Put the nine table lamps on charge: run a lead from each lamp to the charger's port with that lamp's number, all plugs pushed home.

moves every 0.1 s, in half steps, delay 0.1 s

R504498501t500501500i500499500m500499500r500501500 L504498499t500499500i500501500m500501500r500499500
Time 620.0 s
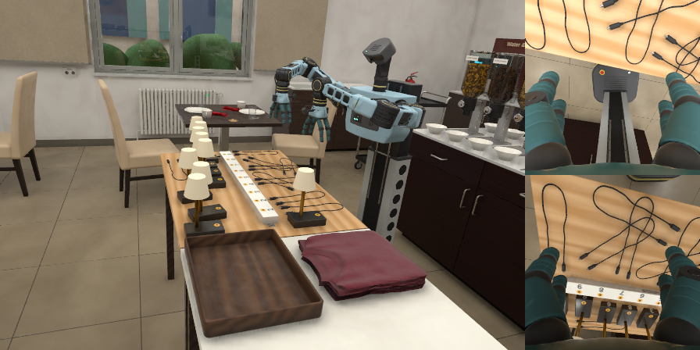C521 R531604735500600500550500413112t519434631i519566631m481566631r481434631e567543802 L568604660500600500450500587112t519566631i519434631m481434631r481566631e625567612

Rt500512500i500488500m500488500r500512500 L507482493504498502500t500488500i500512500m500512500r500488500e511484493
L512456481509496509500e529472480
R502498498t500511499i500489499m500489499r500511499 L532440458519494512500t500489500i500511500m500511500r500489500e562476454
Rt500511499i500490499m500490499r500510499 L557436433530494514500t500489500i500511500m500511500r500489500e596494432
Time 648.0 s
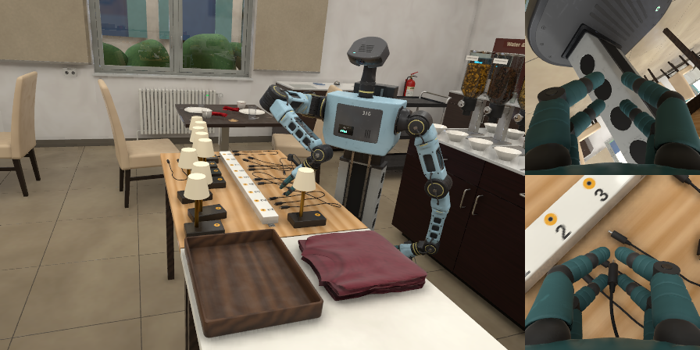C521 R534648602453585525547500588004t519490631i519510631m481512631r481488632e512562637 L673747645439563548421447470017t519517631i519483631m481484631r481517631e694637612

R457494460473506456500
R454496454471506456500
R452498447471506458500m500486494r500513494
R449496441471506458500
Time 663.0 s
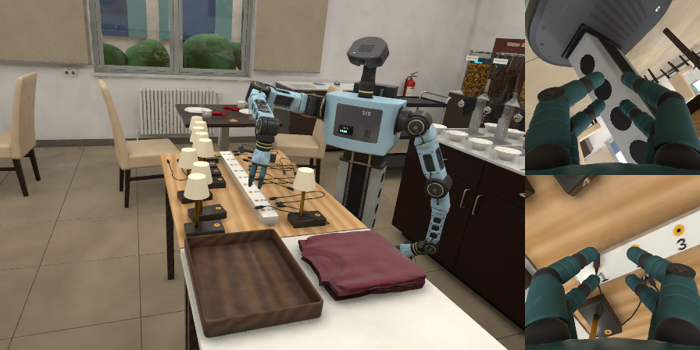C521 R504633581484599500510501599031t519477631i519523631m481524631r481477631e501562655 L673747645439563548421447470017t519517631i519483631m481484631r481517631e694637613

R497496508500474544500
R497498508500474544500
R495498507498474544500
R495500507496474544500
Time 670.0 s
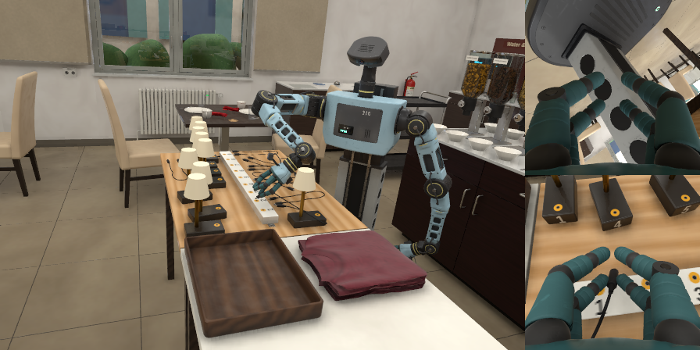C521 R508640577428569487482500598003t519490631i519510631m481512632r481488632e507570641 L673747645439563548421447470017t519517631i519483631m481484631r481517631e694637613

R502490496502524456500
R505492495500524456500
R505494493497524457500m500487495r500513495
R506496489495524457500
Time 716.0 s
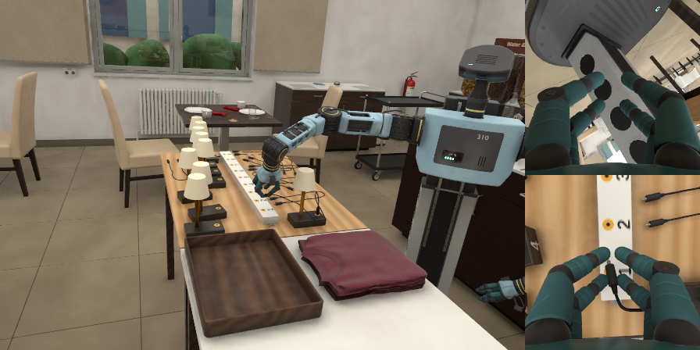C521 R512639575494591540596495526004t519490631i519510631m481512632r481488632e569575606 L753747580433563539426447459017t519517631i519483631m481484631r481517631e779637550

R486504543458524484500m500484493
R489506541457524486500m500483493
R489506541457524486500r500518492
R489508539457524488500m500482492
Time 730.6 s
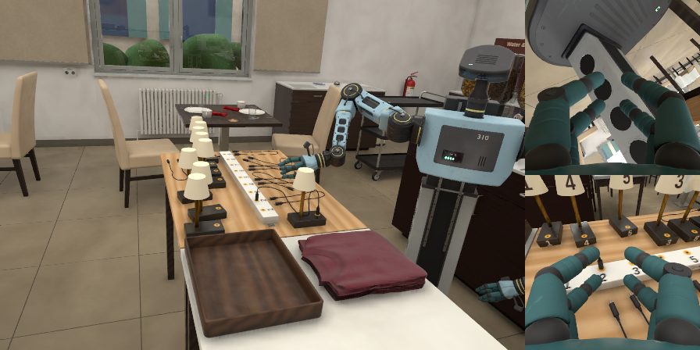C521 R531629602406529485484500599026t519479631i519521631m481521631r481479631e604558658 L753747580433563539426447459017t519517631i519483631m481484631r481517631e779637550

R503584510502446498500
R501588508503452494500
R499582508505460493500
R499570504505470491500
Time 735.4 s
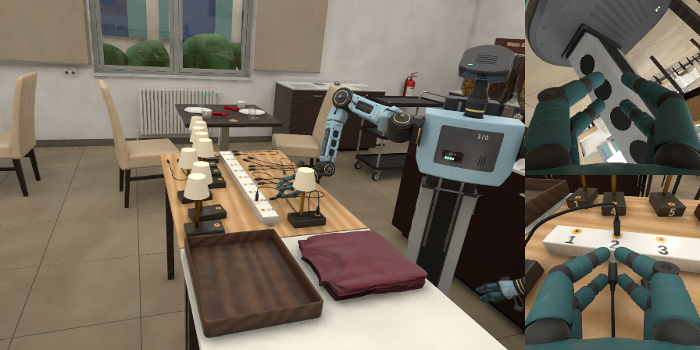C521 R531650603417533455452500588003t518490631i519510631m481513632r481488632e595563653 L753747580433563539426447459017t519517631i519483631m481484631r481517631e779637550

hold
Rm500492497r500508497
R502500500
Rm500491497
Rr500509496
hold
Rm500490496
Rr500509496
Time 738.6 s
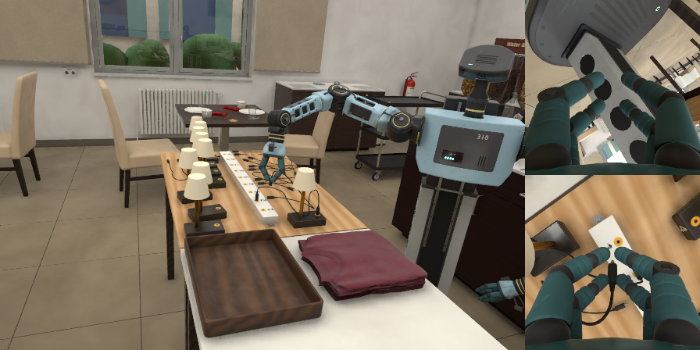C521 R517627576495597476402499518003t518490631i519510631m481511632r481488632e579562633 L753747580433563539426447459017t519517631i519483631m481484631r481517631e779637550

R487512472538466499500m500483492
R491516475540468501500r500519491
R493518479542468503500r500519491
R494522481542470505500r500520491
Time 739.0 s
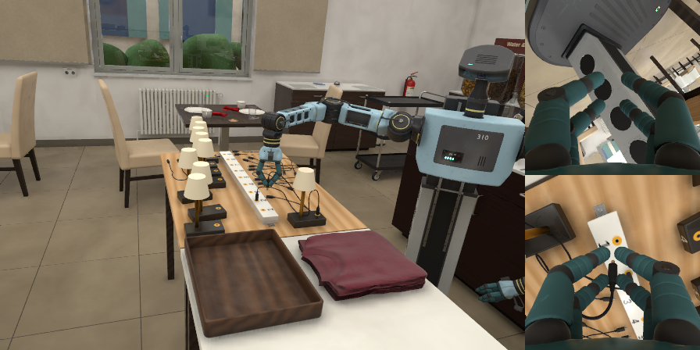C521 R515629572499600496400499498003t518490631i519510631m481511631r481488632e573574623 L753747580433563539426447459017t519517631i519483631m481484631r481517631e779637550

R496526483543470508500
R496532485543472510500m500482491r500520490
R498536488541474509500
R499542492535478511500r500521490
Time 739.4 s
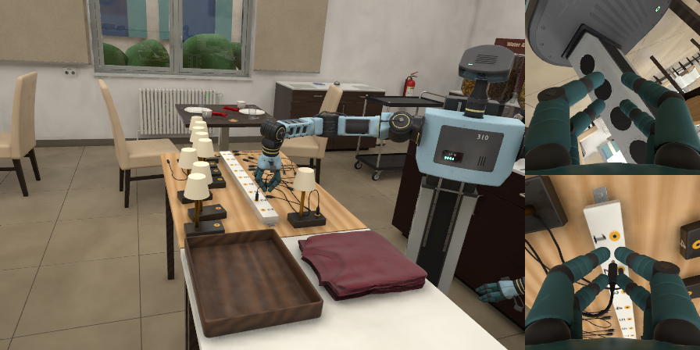C521 R514634570496598519402499482003t518490631i519510631m481511631r481488632e571585612 L753747580433563539426447459017t519517631i519483631m481484631r481517631e779637550

R501548496527480510500m500481491
R500542500519484509500
Rr500521489
hold
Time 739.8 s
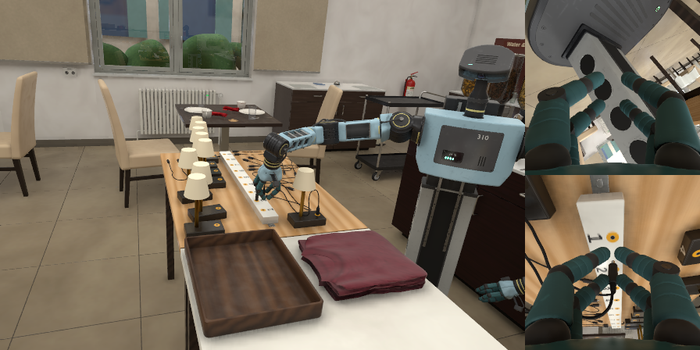C521 R513641570489594532404498472003t518490631i519510631m481512631r481489632e571589609 L753747580433563539426447459017t519517631i519483631m481484631r481517631e779637550

R502502500m500480490
Rr500522489
hold
Rm500479490
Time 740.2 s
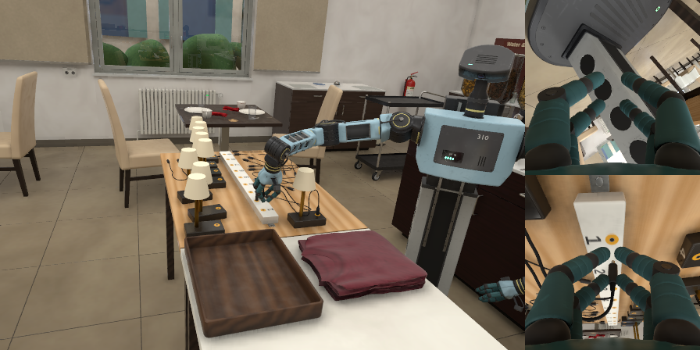C521 R513642570488594533404498471003t518490631i519510631m481512631r481489632e571589609 L753747580433563539426447459017t519517631i519483631m481484631r481517631e779637550

Rr500522488
hold
R502496502
Rm500478489r500523488
hold
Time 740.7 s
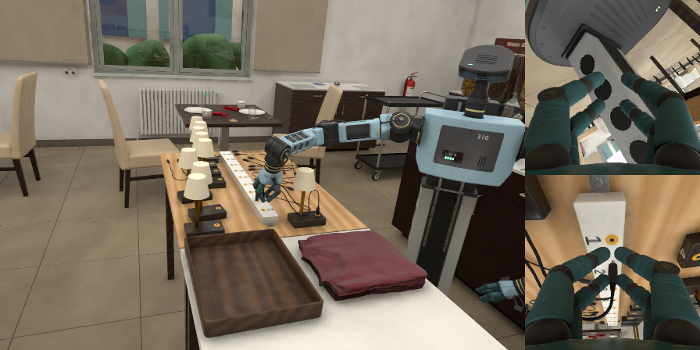C521 R513642570488594533404498471003t518490631i519510631m481512632r481489631e571589609 L753747580433563539426447459017t519517631i519483631m481484631r481517631e779637550

hold
R508516487500500498500m500477489
R509534475503500494500r500523487
R509538475
R506532485m500477488r500524487
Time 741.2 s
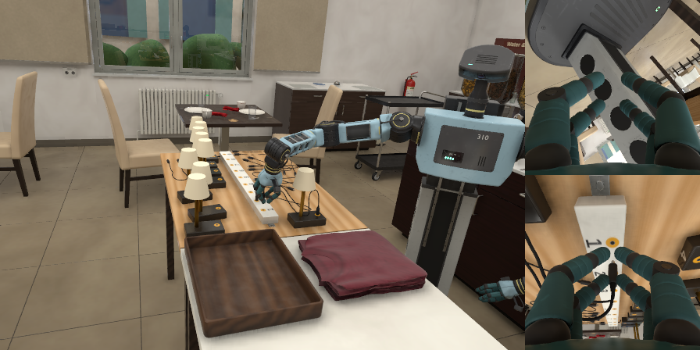C521 R514645568490594534404500471003t518490631i519510631m481512632r481489631e571592605 L753747580433563539426447459017t519517631i519483631m481484631r481517631e779637550

R505520495m500476488
R504514499
R504510501
R502510500m500475487
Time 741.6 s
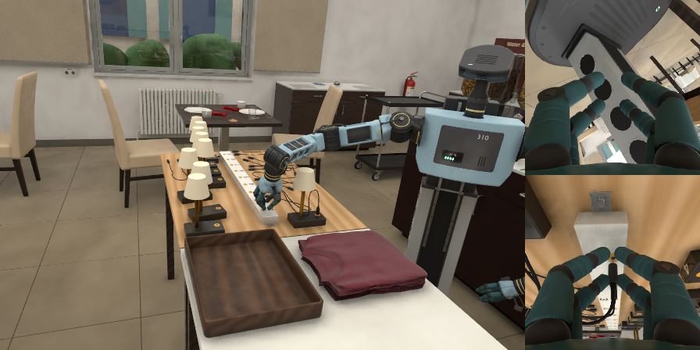C521 R514649567490593534404501471003t518490631i519510631m481512632r481489631e571593604 L753747580433563539426447459017t519517631i519483631m481484631r481517631e779637550

R502510500
R502510500
R502514500r500524487
R502516498m500474486
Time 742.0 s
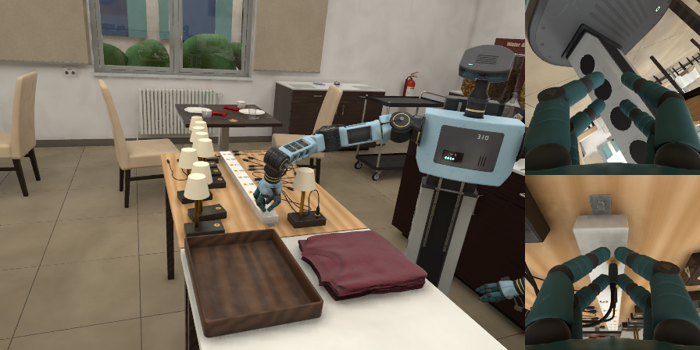C521 R514650566490593534404501471003t518490631i519510631m481512632r481489631e572593603 L753747580433563539426447459017t519517631i519483631m481484631r481517631e779637550

R502518498r500525486
R500520500 L500500500
R499518506
R497516510m500474486
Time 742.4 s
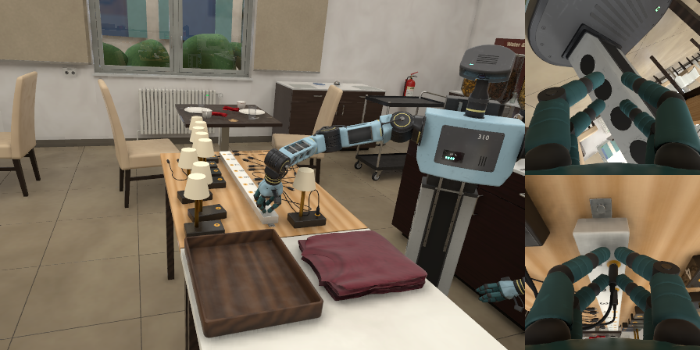C521 R514651566489593535404500471003t518490631i519510631m481511631r481489631e572594603 L753747580433563539426447459017t519517631i519483631m481484631r481517631e779637550

R497514508
R498512502r500526486
R500504500
R502498500m500474487r500527486
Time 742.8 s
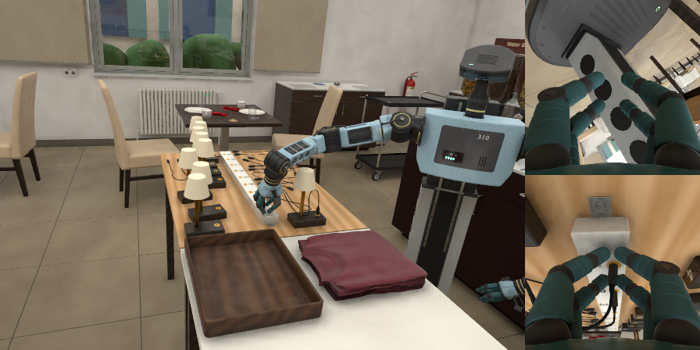C521 R514652567490593535404500471003t518490631i519510631m481511631r481488631e572594603 L753747580433563539426447459017t519517631i519483631m481484631r481517631e779637550

R502494500
R502492500r500527485
R502492502m500473486
R502492502r500528485
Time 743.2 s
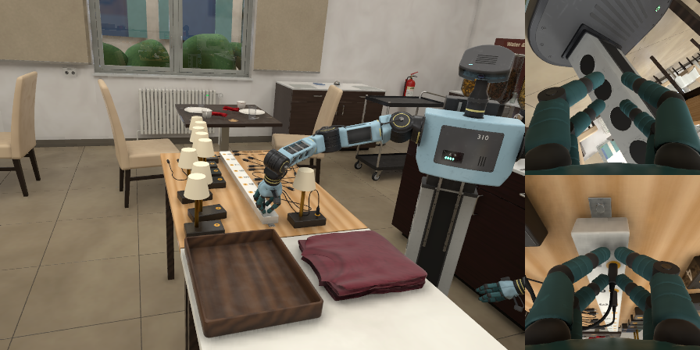C521 R514652566490593534404501471003t518490631i519510631m481511632r481488632e572594603 L753747580433563539426447459017t519517631i519483631m481484631r481517631e779637550

hold
Rr500528484
hold
Rm500472485r500529484
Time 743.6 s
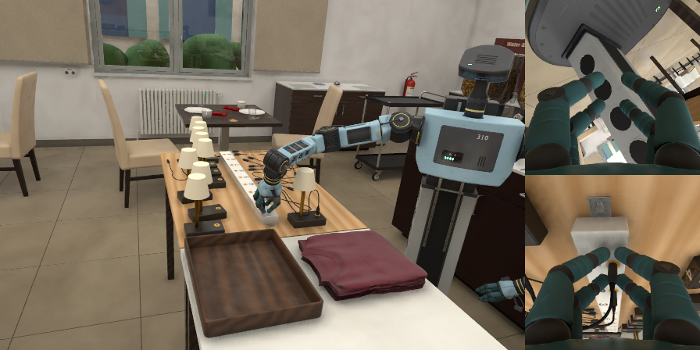C521 R514652566490594534404501471003t518490631i519510631m481511632r481488632e572593604 L753747580433563539426447459017t519517631i519483631m481484631r481517631e779637550

hold
R504498501m500472484r500529483
R504502501t500494500i500506500m500478486r500524485
Rt500483500i500517500m500490490r500512489
Rm500493490r500509489
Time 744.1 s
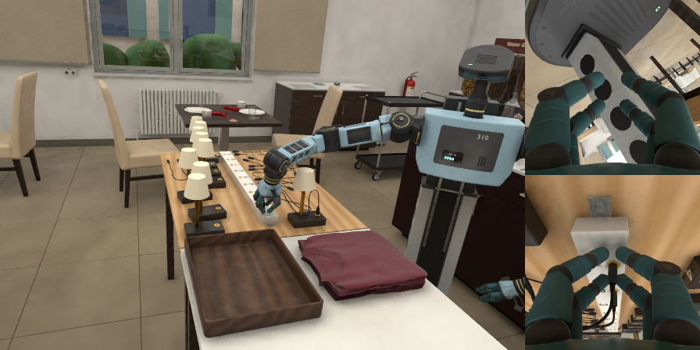C521 R514652567490594534404501471016t518484631i519515631m481512631r481489630e572594604 L753747580433563539426447459017t519517631i519483631m481484631r481517631e779637550

Rm500495492r500506491
R502496500t500495500m500497494r500503494
Rm500499497r500500497
Rm500501499r500498500
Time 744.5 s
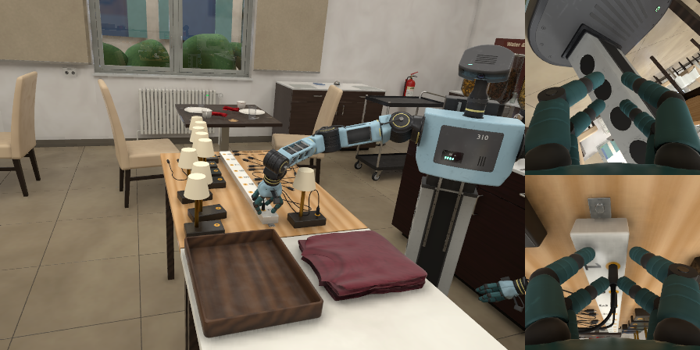C521 R514652567490594534404501471037t518473631i519526631m481513626r481488625e572594603 L753747580433563539426447459017t519517631i519483631m481484631r481517631e779637550

Rm500504501r500495502
Rm500506503r500492504
R502494500m500510505r500488505
R504484497m500510505r500489505
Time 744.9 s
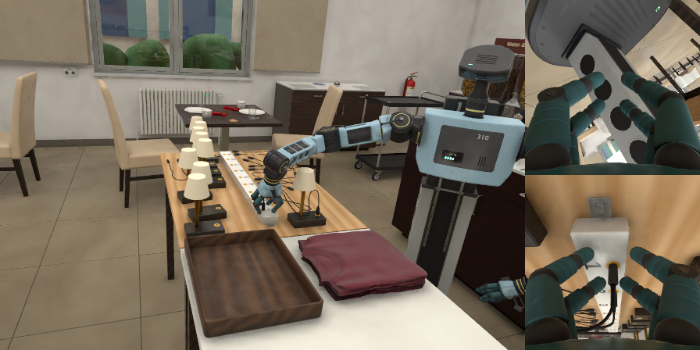C521 R514652566490593534404501471038t518472631i519527631m481519628r481481628e572594603 L753747580433563539426447459017t519517631i519483631m481484631r481517631e779637550

R505462491m500508503
R506444485498502500500
R501440494498508500500
R497444508494516499500r500499500
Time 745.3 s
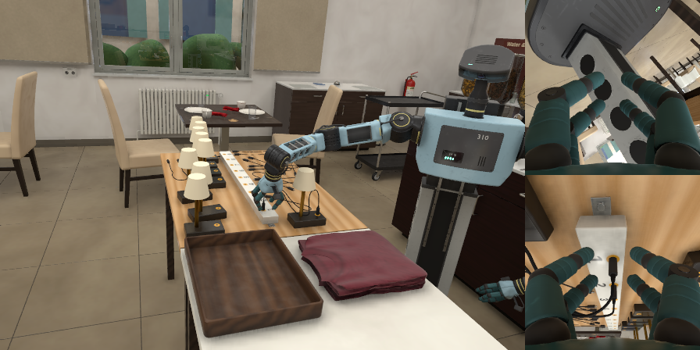C521 R514647565490594534404501471038t518472631i519527631m481526631r481474631e571593603 L753747580433563539426447459017t519517631i519483631m481484631r481517631e779637550

R495438524484520496500
R498426534471518494500t500505500i500495500m500496500r500505500
R503404539461518493500
R507384541455518492500t500505500r500505500
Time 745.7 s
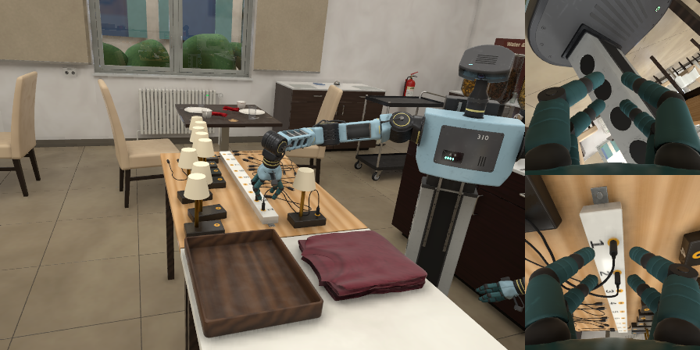C521 R514635569496597523402500481032t518476631i519524631m481524631r481476631e571586610 L753747580433563539426447459017t519517631i519483631m481484631r481517631e779637550

R509372539452520494500t500503499i500496499m500496499r500505499
R511368540452520494500t500509497i500486496m500486496r500514495
R511366540454522496500t500503499i500496499m500497499r500504499
R511368540454524496500t500507499i500490497m500491498r500510497e533418573
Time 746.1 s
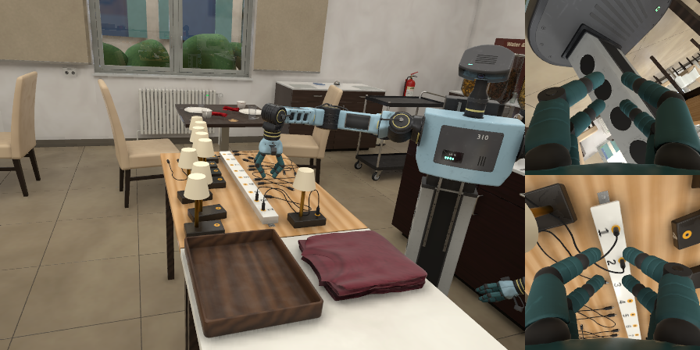C521 R515615574499600498400499492016t518483629i519515629m481515629r481486629e573572624 L753747580433563539426447459017t519517631i519483631m481484631r481517631e779637550

R510374536458522497500t500496502i500506502m500506502r500493502
R508384529460520497500r500493502
R505414523468518498500
R502446516474514499500m500503501
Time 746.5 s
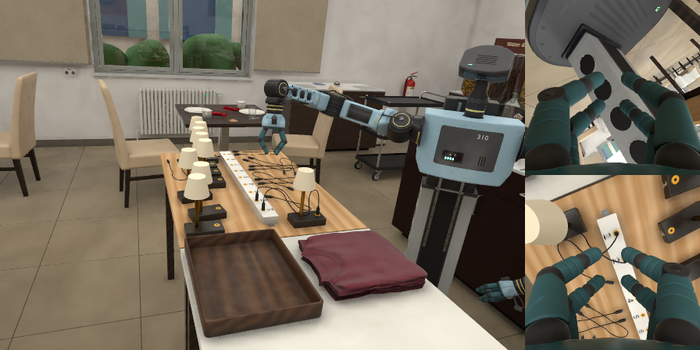C521 R516597579499597476400500504023t518480631i519519630m481520630r481481630e578563633 L753747580433563539426447459017t519517631i519483631m481484631r481517631e779637550

R501474508484510500500
R501488504
hold
hold
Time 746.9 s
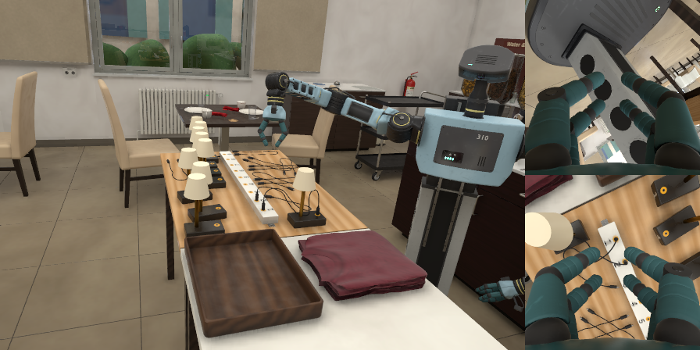C521 R516594580497595470400500508025t518479631i519520631m481521631r481479631e580562635 L753747580433563539426447459017t519517631i519483631m481484631r481517631e779637550

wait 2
R502492500e500492502 L502494500e498494502
R502480500e500480502 L502482500e498482502
R502464500e500466502 L502466500e498466502
R502450500e500454500 L500450500e504450497
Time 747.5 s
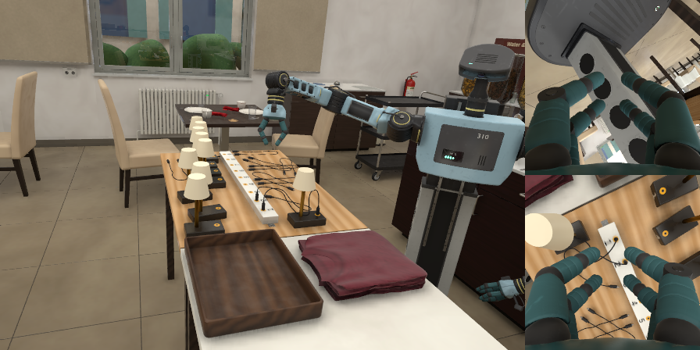C521 R516591580497595470400500508025t518479631i519520631m481521631r481479631e580560635 L753744580433563539426447459017t519517631i519483631m481484631r481517631e779635550

R502436500e498446498 L500436500e517434490
R502430500e498444498 L500430500e522428487
R502432498e498442498 L500434500e515432492
R502436498e500442500 L502438500e506438497
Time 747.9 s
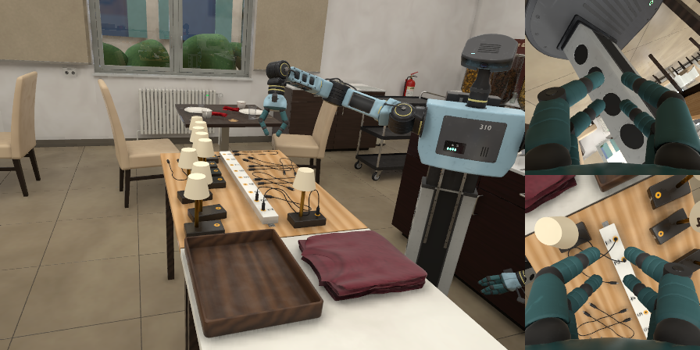C521 R516581580497595470400500509025t518479631i519520631m481521631r481479631e580551635 L753734580433563539426447459017t519517631i519483631m481484631r481517631e782624549

R502440498e500442500 L502442500e500442500
R502442500e500442500 L502442500e500442500
R502442500e500444502 L500444500e500444500
R502442500e500444500 L500444500e500444500
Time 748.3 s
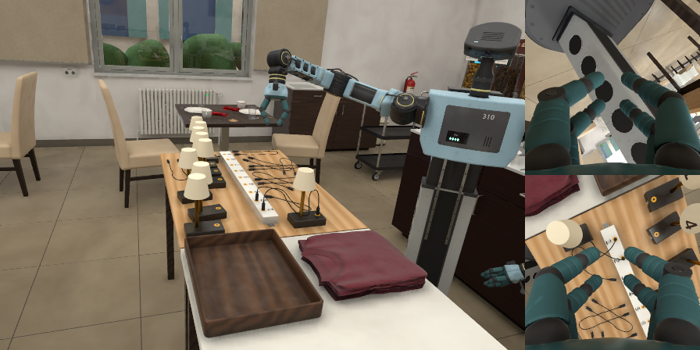C521 R516572580497595470400500508025t518479631i519520631m481521631r481479631e579542635 L753725580433563539426447459017t519517631i519483631m481484631r481517631e782615548

R502444500e500444502 L500446500e498446502
R502444500e500444502 L502444500e498444502
R502442500e502442502 L502444500e498444502
R502442500e500442502 L502444500e498444500
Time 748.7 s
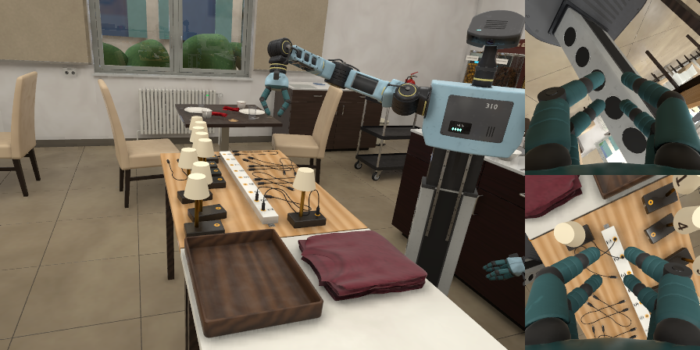C521 R516563580497595470400500508025t518479631i519520631m481521631r481479631e579533635 L753716580433563539426447459017t519517631i519483631m481484631r481517631e782606549

R502444498e502444502 L502448500e494448503
R504454499e501444504 L500456498e480456512
R504468499e503456504 L500468500e476470513
R502482500 L500482500e483484510
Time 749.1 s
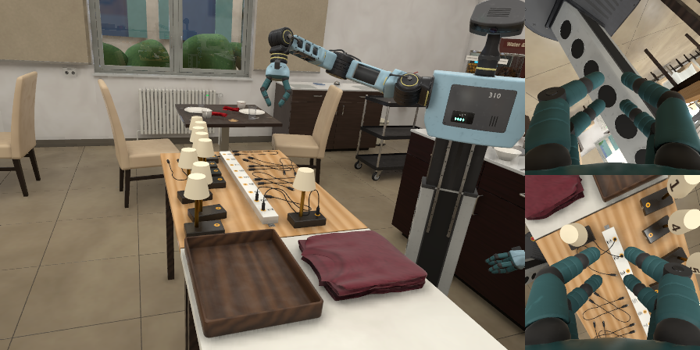C521 R516556579497595470400500508025t518479631i519520631m481521631r481479631e580524635 L753709580433563539426447459017t519517631i519483631m481484631r481517631e780599550

hold
R502494500
hold
hold
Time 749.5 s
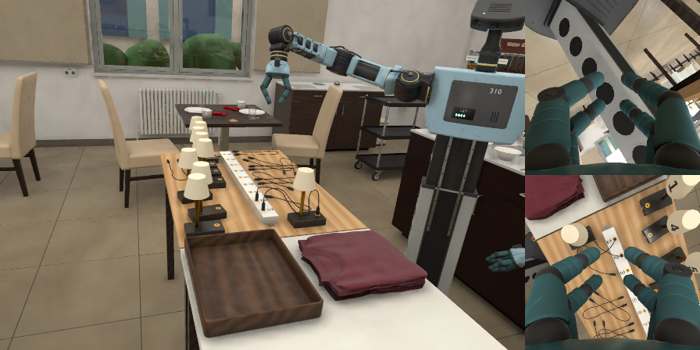C521 R516555580497595470400500508025t518479631i519520631m481521631r481479631e580523635 L753708580433563539426447459017t519517631i519483631m481484631r481517631e779598550

hold
hold
B497498503
B489493512
B476486526
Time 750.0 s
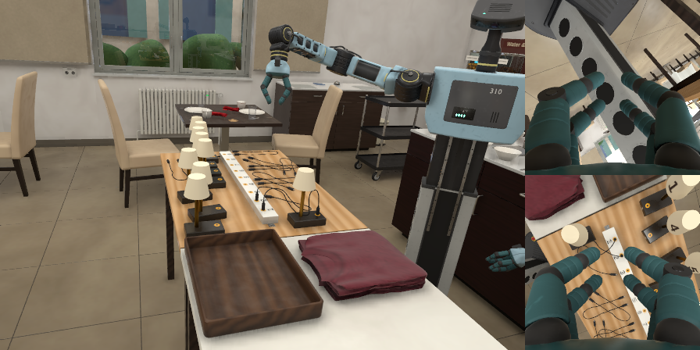C521 R516555579498595470400500508025t518479631i519520631m481521631r481479631e579523636 L753708581433563539426447458017t519517631i519483631m481484631r481517631e779598554

B464478539
B455472549
B452469553
L498500502 B452470553
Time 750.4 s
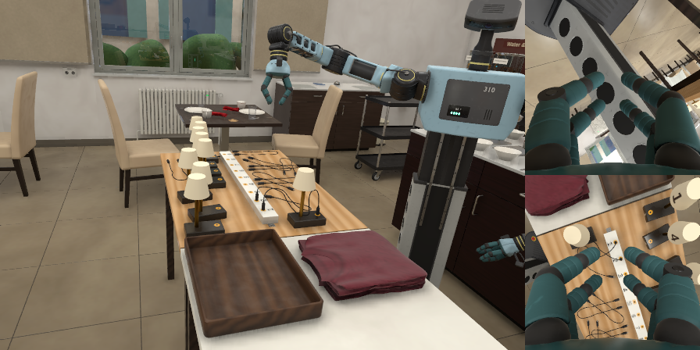C521 R516554576500595470400500498025t518479631i519520631m481521631r481479631e574523639 L752708602429563532431447451017t519517631i519483631m481484631r481517631e780598576

B457473548
B465479538
B477486525
B490493512
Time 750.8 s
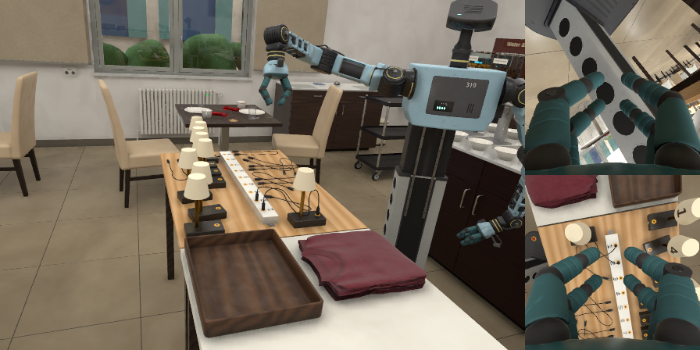C521 R515555573505595470401500484025t518479631i519520631m481521631r481479631e564523641 L746708631426563521438447442017t519517631i519483631m481484631r481517631e778598609

B496493506
B494485509
B489473518
B484462525
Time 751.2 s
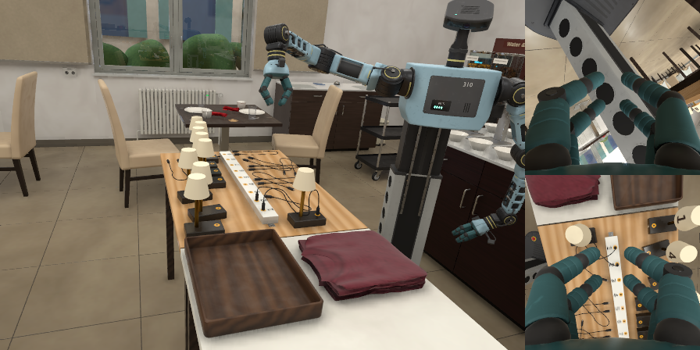C521 R516554569506595471402500480025t518479631i519520631m481521631r481479631e560523642 L743708636425563519441447440017t519517631i519483631m481484631r481517631e775598616

B480454530
B478448534
B477444538
B476442539
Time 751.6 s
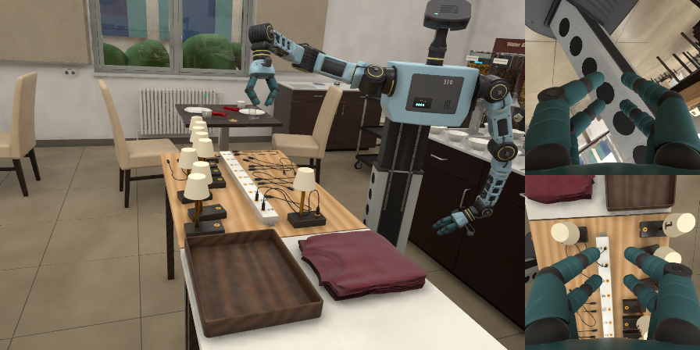C521 R501555565509595471404500471025t518479631i519520631m481521631r481479631e537523640 L721708654423563511447447434017t519517631i519483631m481484631r481517631e753598639

B477444537
B479448534
B481455531
B484463525
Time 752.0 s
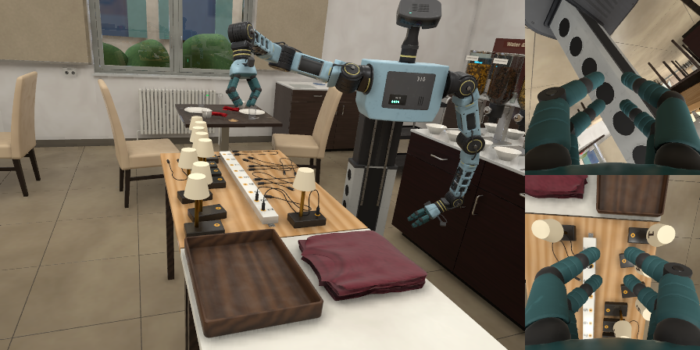C521 R488555558512595472408500462025t518479631i519520631m481521631r481479631e520523636 L699708668423563503453447430017t519517631i519483631m481484631r481517631e735598653

B488473518
B493484511
hold
hold
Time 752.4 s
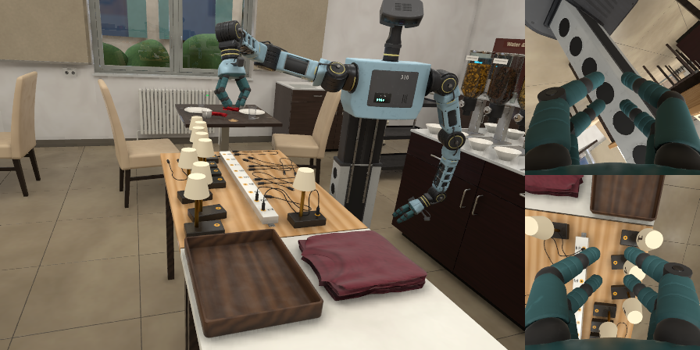C521 R481555553514595473410500456025t518479631i519520631m481521631r481479631e508523634 L685707675423563499457447427017t519517631i519483631m481484631r481517631e722598663

hold
hold
hold
hold
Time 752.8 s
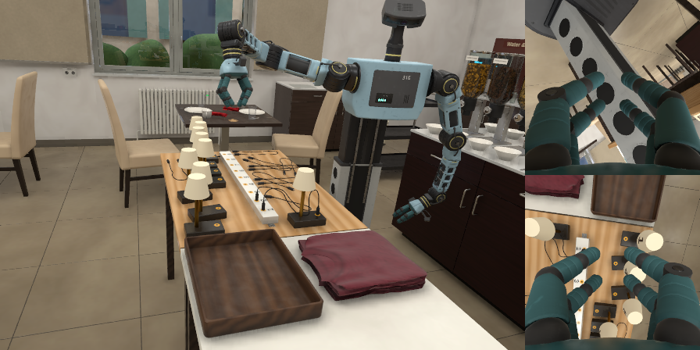C521 R483554553513595473410500456025t518479631i519520631m481521631r481479631e509523633 L686708675422563499458447427017t519517631i519483631m481484631r481517631e723598663

hold
hold
hold
R506522497496494498500
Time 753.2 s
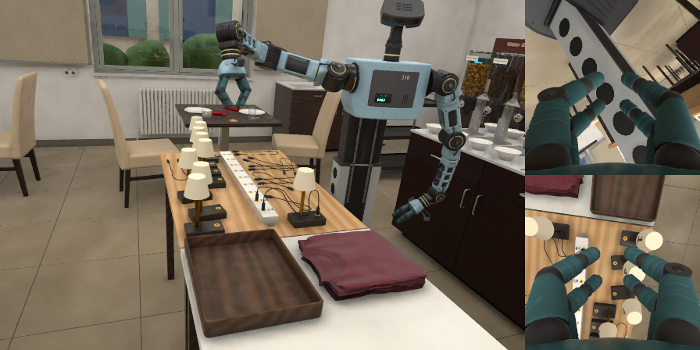C521 R482555553513595473410500456025t518479631i519520631m481521631r481479631e509523633 L686708675423563499457447427017t519517631i519483631m481484631r481517631e723598663

R509550495492488497500
R516586504485494494500
R520610519479506491500
R523622537476522487500
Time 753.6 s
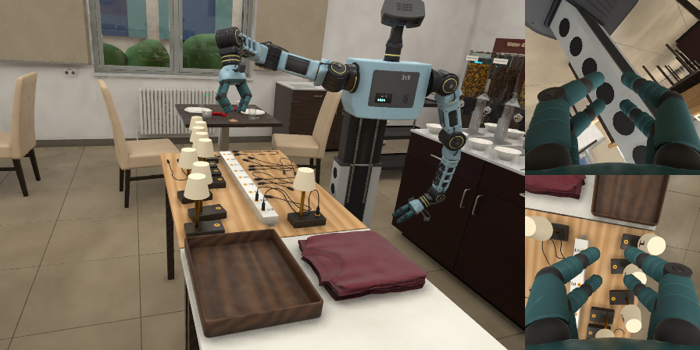C521 R483563552516594469412499453025t518479631i519520631m481521631r481479631e509522639 L686708675423563499457447427017t519517631i519483631m481484631r481517631e723598663

R525622554474534486500
R524612562473542488500
R524602566475546491500
R524592566477548493500
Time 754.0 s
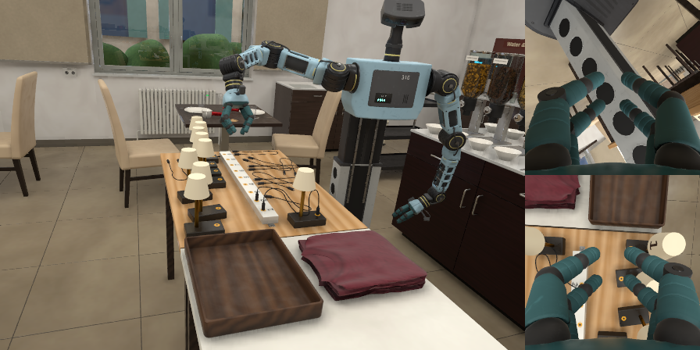C521 R487582559514587453405499469025t518479631i519520631m481521631r481479631e512520654 L686708675423563499457447427017t519517631i519483631m481484631r481517631e723598663

R524586566477548493500
R522578565478548495500
R522574565480550497500
R520570565482550500500
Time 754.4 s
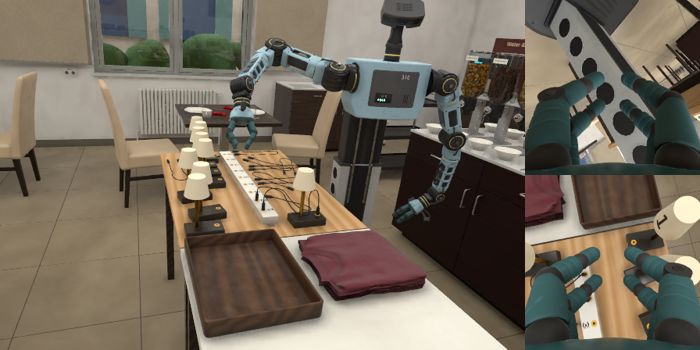C521 R489594567505581442400499491025t518479631i519521631m481521631r481479631e516519663 L686708675423563499457447427017t519517631i519483631m481484631r481517631e723598663

R520568565482550502500
R518564563482550502500
R518562563484550502500
R516560563483550504500
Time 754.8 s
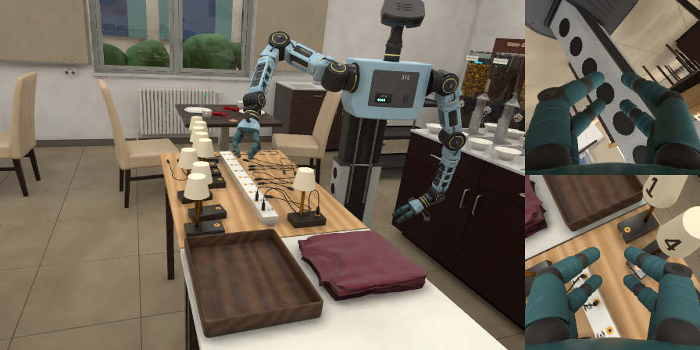C521 R492607579485574434403500522025t518479631i519521631m481521631r481479631e519509662 L686708675423563499457447427017t519517631i519483631m481484631r481517631e723598663

R512560564485550506500
R510560566487552508500
R508558566489552509500e471538462
R508556566489552511500
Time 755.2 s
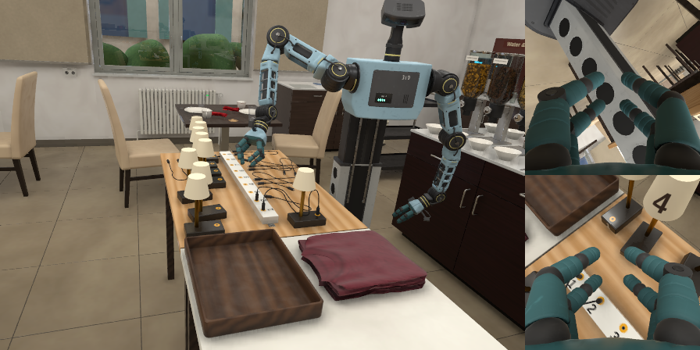C521 R494616588465568435412501548025t518479631i519521631m481521631r481479631e516509653 L686708675423563499457447427017t519517631i519483631m481484631r481517631e723598663

R510554562491552511500
R513554558491552511500
R513552554490552513500
R514550550492550513500e471588426
